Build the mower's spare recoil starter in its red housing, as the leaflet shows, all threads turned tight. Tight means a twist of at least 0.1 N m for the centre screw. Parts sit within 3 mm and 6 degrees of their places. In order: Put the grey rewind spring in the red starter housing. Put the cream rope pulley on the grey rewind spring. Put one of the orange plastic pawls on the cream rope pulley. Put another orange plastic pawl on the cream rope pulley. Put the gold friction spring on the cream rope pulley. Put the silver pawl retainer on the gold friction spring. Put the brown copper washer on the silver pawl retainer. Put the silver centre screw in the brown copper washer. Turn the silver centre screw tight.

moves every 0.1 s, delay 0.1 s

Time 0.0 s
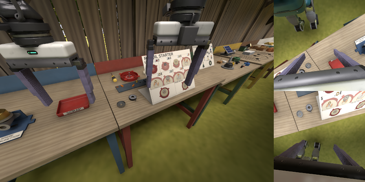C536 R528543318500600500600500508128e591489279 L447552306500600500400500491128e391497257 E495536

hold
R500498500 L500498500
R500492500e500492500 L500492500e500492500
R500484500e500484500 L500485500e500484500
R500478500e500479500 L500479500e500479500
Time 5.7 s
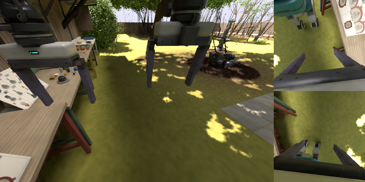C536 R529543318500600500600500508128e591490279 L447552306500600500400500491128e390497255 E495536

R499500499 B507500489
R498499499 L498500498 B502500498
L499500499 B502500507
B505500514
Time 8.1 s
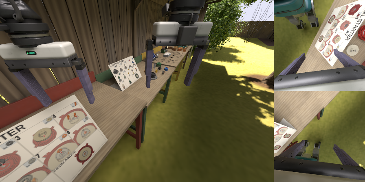C536 R528543318500600500600500508128e593490275 L446552306500600500400500491128e391497259 E495536

B529502575
B528502571
B527502567
B525502563
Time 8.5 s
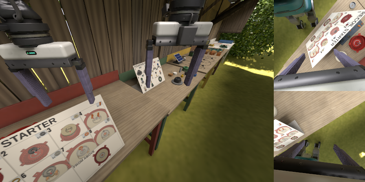C536 R528543318500600500600500508128e593490276 L446552306500600500400500491128e391497258 E495536

B523501559
B521501553
R501500499 B519501547
L501500500 B516501541
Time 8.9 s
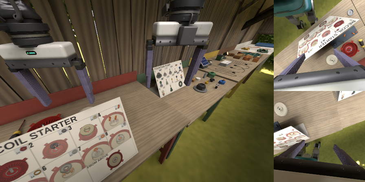C536 R528543318500600500600500508128e592490277 L446552306500600500400500491128e391497258 E495536

B514500535
B511500529
B509500522
B506500515
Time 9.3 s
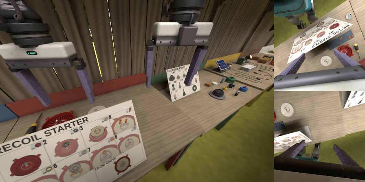C536 R528543318500600500600500508128e591490278 L447552306500600500400500491128e391497257 E495536

R501499499 L501500500 B503500508
hold
hold
hold
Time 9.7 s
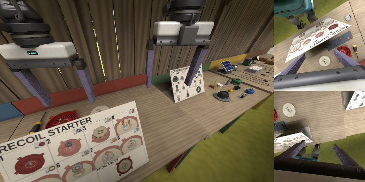C536 R528543318500600500600500508128e591490280 L447552306500600500400500491128e390497257 E495536

R500501501
hold
hold
hold
E507500
